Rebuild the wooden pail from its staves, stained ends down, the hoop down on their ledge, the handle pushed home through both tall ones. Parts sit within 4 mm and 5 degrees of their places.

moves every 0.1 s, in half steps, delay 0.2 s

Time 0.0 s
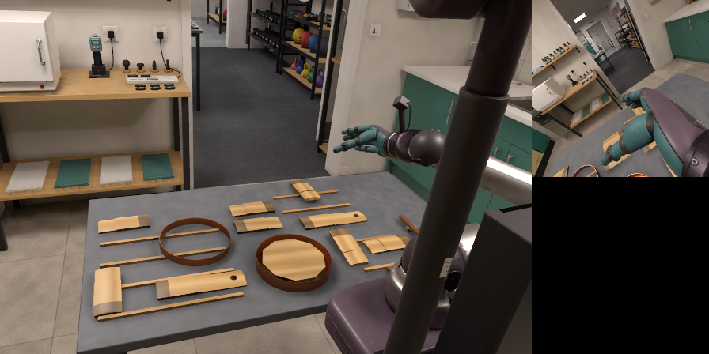C528 R556602501414540531534502594096t515488623i521606624m504606625r487607622l472604602e672606429

hold
B500505499
B499517496
B497532492
R491498495 B496546489
B495554487
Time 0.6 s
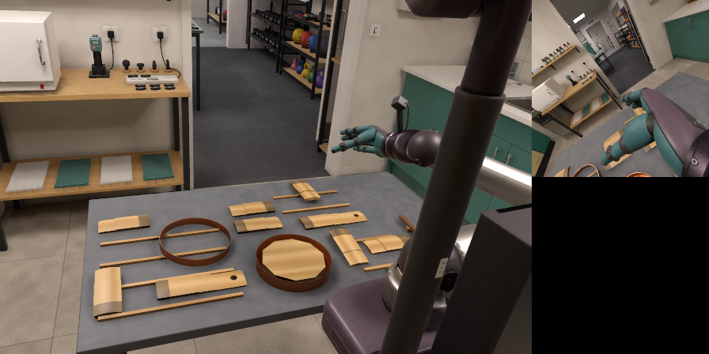C528 R552602499414539532535502593096t515488623i521606624m504606625r487607622l472604602e666606426

B496555486
B496550487
B497540490
B498526494
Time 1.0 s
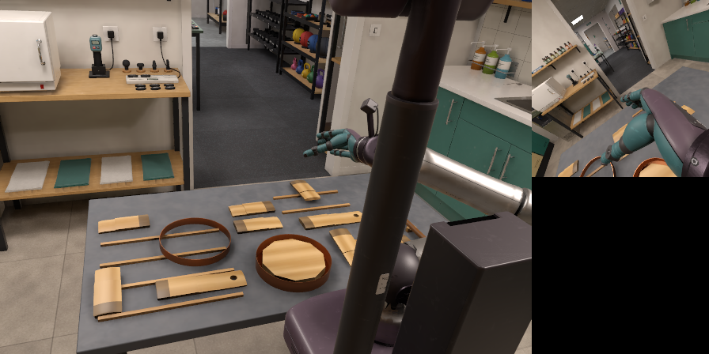C528 R534602490415540536539501592096t515488623i521606624m504606625r487607622l472604602e647606413

hold
hold
R506500501 B500500500
Rm500498500
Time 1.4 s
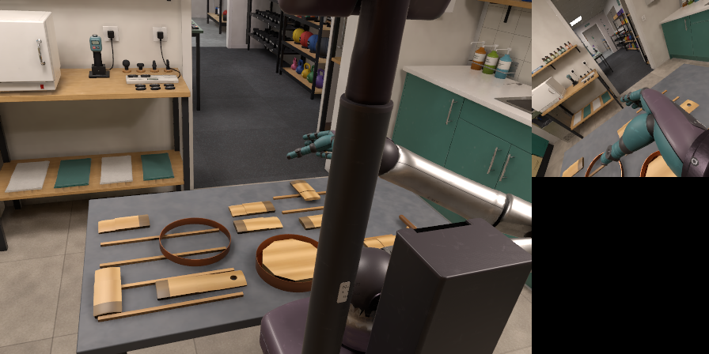C528 R529602488416540536540502591096t515488623i521606624m504606625r487607622l472604602e641606409

Ri498500500m500481499r500489501l500498501
Ri496500500m500456485r500458494l502476507
Ri495500500m502445462r502437467l506446496
Rm502459456r503449447l507439468
